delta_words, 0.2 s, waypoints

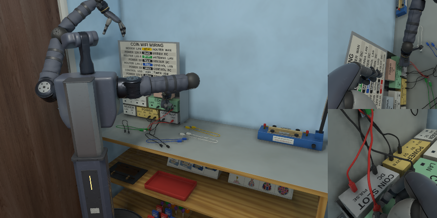R 33 699 1880, 60 65 47, -79 42 44, 0, tips 16 37 124, 17 57 125, 6 45 63, -10 43 55, -22 42 51. L -315 148 1765, -17 97 15, -98 -14 -15, 96, tips 15 12 123, 21 -106 124, 4 -106 125, -13 -107 122, -28 -104 102. Base. Camera 1599, -1 35 94, 100 3 0

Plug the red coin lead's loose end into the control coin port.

R right 7 down 1 away 8 tipaway 0t503531485i506467482m500500501r500501500l501499500 L right 2 down 1 away 3 tipaway 0t500500500i500500500m500500500 B500500500
